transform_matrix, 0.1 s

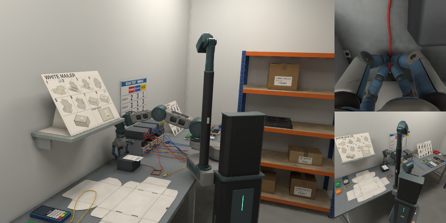R 453 574 20, 9 0 -100, -10 99 -1, 11, tips 0 -14 158, 14 0 157, 0 16 158, -16 0 158. Base. Camera -1409 732 731, 95 -25 -20, -25 -97 3
matrix: -0.991 -0.101 0.087 0.453 -0.101 0.995 -0.004 0.574 -0.086 -0.013 -0.996 0.020; gripper: 0.011; thumb: 0.000 -0.014 0.158; index: 0.014 0.000 0.157; middle: 0.000 0.016 0.158; ring: -0.016 0.000 0.158
base: 0.000 0.000 0.000

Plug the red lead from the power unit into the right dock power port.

matrix: -0.991 -0.101 0.086 0.453 -0.102 0.995 -0.005 0.574 -0.085 -0.014 -0.996 0.019; thumb: 0.000 -0.014 0.157; index: 0.011 0.000 0.157; middle: 0.000 0.016 0.157; ring: -0.017 0.000 0.157
